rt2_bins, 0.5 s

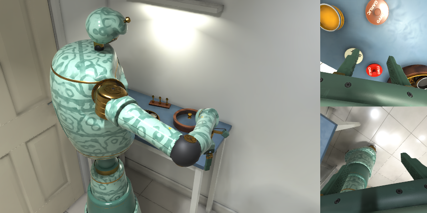R 386 -277 224, 0 0 -100, 0 -100 0, 110. L 142 496 90, 1 0 -100, 92 -39 1, 59. Base. Camera -41 -1046 1051, 24 80 -55, 96 -28 3

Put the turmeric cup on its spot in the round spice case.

0 128 128 128 128 128 128 0 77 179 125 127 128 194 117 128 128 128
